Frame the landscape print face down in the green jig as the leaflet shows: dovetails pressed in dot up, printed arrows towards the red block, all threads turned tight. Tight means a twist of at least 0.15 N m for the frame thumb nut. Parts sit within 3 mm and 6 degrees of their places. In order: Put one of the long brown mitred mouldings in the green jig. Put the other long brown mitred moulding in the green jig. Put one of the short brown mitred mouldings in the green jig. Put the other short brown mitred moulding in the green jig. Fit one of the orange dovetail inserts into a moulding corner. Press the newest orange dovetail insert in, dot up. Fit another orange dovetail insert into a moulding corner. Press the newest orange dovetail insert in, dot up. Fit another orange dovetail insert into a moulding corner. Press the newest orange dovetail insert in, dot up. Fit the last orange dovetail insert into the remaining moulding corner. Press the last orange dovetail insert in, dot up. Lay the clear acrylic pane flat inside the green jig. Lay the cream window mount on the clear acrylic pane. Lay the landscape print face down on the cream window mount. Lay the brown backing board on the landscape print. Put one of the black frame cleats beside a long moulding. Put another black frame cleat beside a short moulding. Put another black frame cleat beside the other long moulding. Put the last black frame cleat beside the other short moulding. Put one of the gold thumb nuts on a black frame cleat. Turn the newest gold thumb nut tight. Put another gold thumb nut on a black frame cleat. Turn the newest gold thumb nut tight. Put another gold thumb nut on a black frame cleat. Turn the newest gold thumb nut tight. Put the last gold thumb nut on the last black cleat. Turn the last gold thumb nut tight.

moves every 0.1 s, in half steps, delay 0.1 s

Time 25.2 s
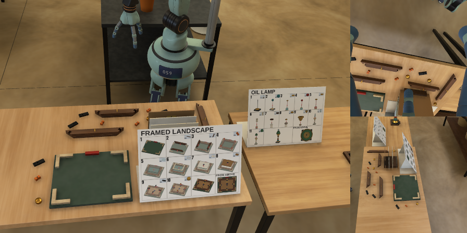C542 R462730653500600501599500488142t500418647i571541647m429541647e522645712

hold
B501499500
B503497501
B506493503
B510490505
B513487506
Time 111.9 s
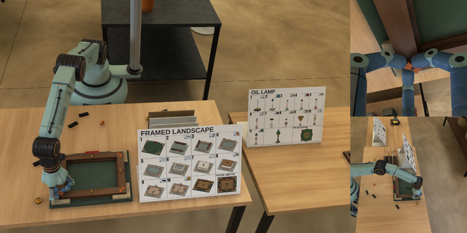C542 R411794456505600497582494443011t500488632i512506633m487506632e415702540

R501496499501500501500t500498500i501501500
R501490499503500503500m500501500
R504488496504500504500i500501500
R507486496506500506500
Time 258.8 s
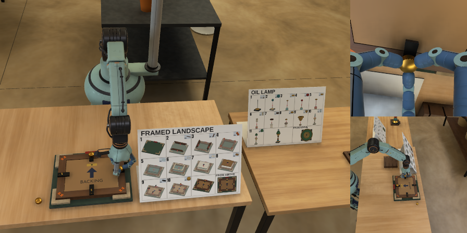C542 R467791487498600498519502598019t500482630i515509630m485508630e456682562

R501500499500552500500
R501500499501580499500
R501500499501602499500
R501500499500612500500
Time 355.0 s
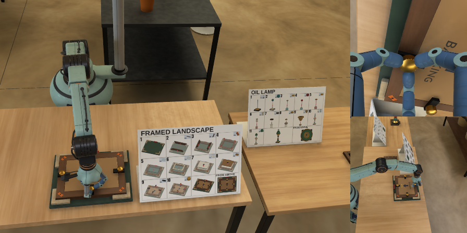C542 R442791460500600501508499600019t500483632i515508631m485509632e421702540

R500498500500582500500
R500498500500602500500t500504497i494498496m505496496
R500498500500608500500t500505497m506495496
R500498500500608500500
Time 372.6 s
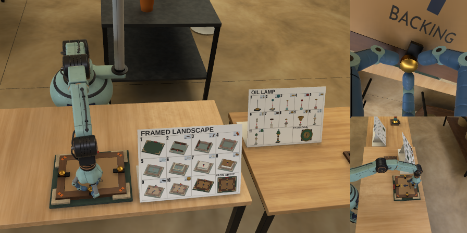C542 R442791460500600500599500514030t500477633i520511632m481511632e421702540

R500500500500384500500
R500500500500384500500
R501500501500386500500
R500500500500398500500t500506500i496498500m504498500
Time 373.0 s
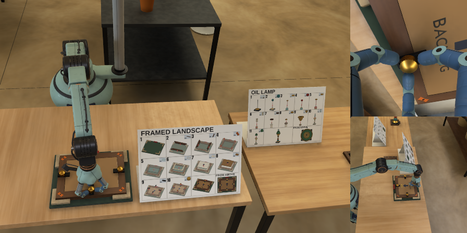C542 R442791460500600501552499585030t500477633i520511632m481511632e421702540

R500500500500422500500
R500500500500448500500i496498500m504498500
Rt500499499i496498500m504498500
R500500500499496499500i496497500m500501500
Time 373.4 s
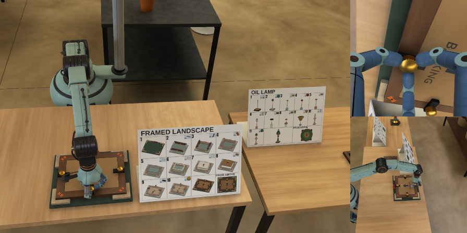C542 R442791460499600501503499600022t500482633i516510633m483509633e421702540

Rt500507495i491494493m510495493
R500500500500500500500t500515491i482490485m519490485
R501500499500508500500t500513493i484491487m517491487
R500498500500524500500t500513492i483490486m518490486
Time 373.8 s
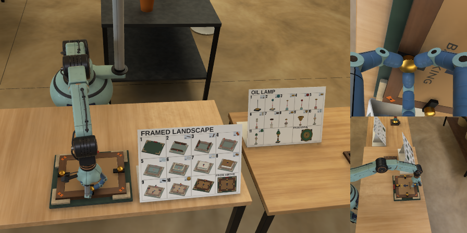C542 R442791460500600501504499600018t500483631i515509632m485509632e421702540

R500498500500554500500t500514491i481489484m519488484
R500498500500588500500t500513492i482490486m518489486
R500498500500610500500t500513491i481489485m519489485
R500500500500614500500t500515489i480488482m521488482
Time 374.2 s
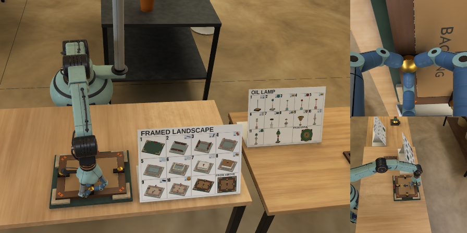C542 R442791460500600500551500586018t500483632i515509632m485509632e421702540

R500500500500616500500t500516488i478487480m522487480
R500498500500616500500t500517488i477487479m523486479
R500498500501616499500
R500498500501614499500m522486480
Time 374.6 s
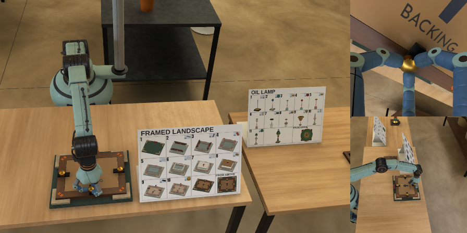C542 R442791460500600500599500515018t500483632i515509632m485509632e421702540

R500498500500616500500
R500498500500616500500t500516488i478488480
R500498500500614500500
R500498500500616500500
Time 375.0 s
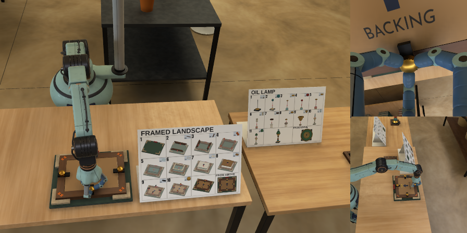C542 R442792460500600500575501434018t500483632i515509632m485509632e421702540

R500498500500618500500
R500498500500616500500
R500498500500616500500
R500498500500616500500
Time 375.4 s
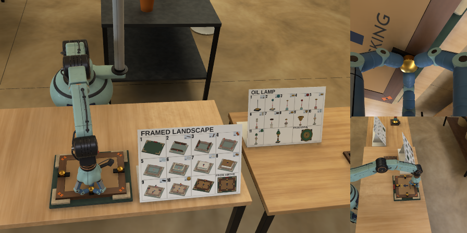C542 R442792460499600501496501400018t500483632i515509632m485509632e421702540

R500498500500610500500
R500498500500598500500t500515490i479490483m520488483
R500498500500582500500t500511493i483493488m515490488
R500498500499568501500t500512492i481492487m515489487
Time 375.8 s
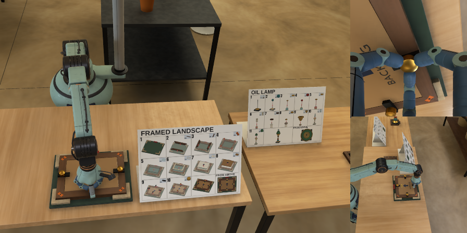C542 R442791460500600501427501432018t500483632i516508632m486510632e421702540

R500498500499560501500t500514490i479492484m517486485
R500498500500556500500t500515489i476492482m518485483
R500500500500548500500t500516488i475492480m518484481
R499500499500534500500i474493480m517483482
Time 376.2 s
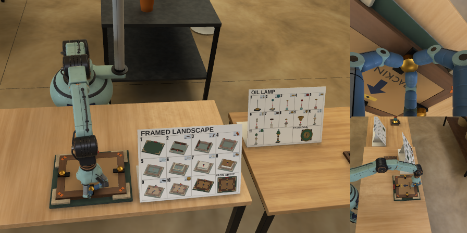C542 R442791460500600501405500470019t500483632i517505632m488512632e421702540

R500500500500490500500i474495481m517482482
hold
hold
Ri475495481m518482481
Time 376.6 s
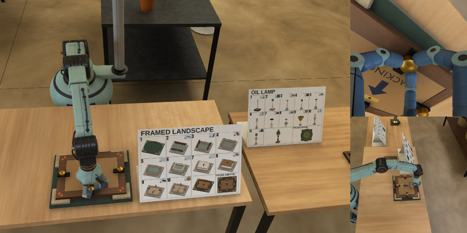C542 R442792460499600501405500469018t500483632i516506632m487512632e421702540

hold
Rt500511493i484494489m514489489
Rt500503499i495499498m504496498
Rt500498500i501501500m499501500
Rt500496500i503502500m497502500
Rt500494500i504503500m495502500
Rt500495500i504505500m494501500
Ri502504500m496499500
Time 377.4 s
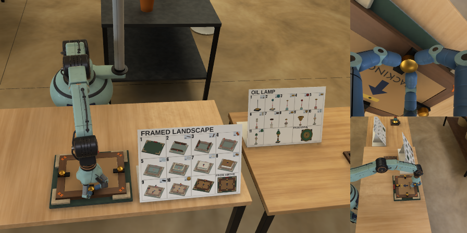C542 R442792460499600501405500469026t500479632i519508633m484513632e421702540

Rt500499500
Ri499501500
Rm499499500
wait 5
R501502501
hold
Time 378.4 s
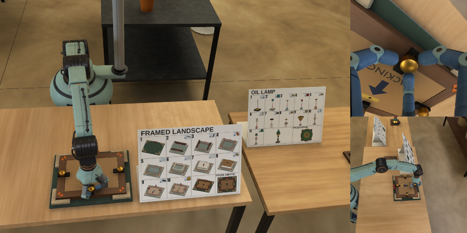C542 R442792460499600501405500469031t500476632i520512633m480512633e421702540

hold
R500480500
R500462500t500494501i505503500m495503500
R499456504t500490505i516509511m484509511
